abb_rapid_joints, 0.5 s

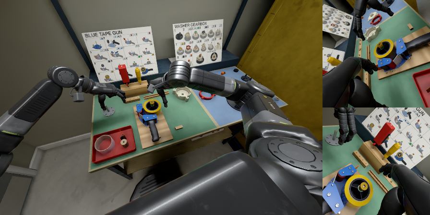R joints 61 51 -58 125 49 -81 51, 445 -162 165, 3 2 -100, 97 25 4, 96, tips 15 -24 117, 21 118 117, 4 118 118, -12 119 115, -28 112 96. L joints 69 31 -61 90 88 -73 -27, 488 53 156, 0 0 -100, -19 98 0, 84, tips 15 3 125, 24 -97 126, 6 -97 125, -10 -40 66, -21 -39 60. Torso joints 350. Base. Head -22 51. Camera 68 -29 576, 58 -24 -78, -38 -93 0
T_ROB_R: MoveAbsJ [61.3,51.1,-58.4,125.1,49.3,-81.4,50.9], vmax, fine, tool0;
T_ROB_R: g_MoveTo 96.0;
T_ROB_R: Set_thumb [15.1,-24.4,116.5];
T_ROB_R: Set_index [21.1,117.7,117.0];
T_ROB_R: Set_middle [4.2,118.5,117.6];
T_ROB_R: Set_ring [-12.1,119.0,114.8];
T_ROB_R: Set_little [-27.5,112.4,96.4];
T_ROB_L: MoveAbsJ [69.0,30.9,-61.5,90.2,87.7,-73.1,-27.3], vmax, fine, tool0;
T_ROB_L: g_MoveTo 84.2;
T_ROB_L: Set_thumb [14.6,2.7,124.7];
T_ROB_L: Set_index [23.6,-96.5,125.5];
T_ROB_L: Set_middle [6.5,-96.5,125.2];
T_ROB_L: Set_ring [-9.7,-40.1,66.2];
T_ROB_L: Set_little [-21.4,-39.1,60.1];
Set_torso [350.2];
Set_base [0.0,0.0,0.0];
Set_head [-22.2,50.7];

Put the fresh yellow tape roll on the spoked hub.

T_ROB_R: MoveAbsJ [60.3,60.4,-54.3,132.3,55.4,-80.7,50.4], vmax, fine, tool0;
T_ROB_R: Set_thumb [15.2,-24.6,116.4];
T_ROB_R: Set_index [21.3,118.4,116.4];
T_ROB_R: Set_middle [3.8,118.2,118.0];
T_ROB_R: Set_ring [-12.1,119.2,114.7];
T_ROB_R: Set_little [-28.3,114.8,94.3];
T_ROB_L: MoveAbsJ [69.0,30.8,-61.5,89.9,87.7,-73.1,-27.5], vmax, fine, tool0;
T_ROB_L: g_MoveTo 84.5;
T_ROB_L: Set_thumb [14.5,2.9,124.6];
T_ROB_L: Set_middle [6.5,-96.6,125.2];
T_ROB_L: Set_ring [-10.6,-40.2,65.7];
T_ROB_L: Set_little [-21.2,-39.2,60.2];
Set_base [-0.1,-0.2,0.0];
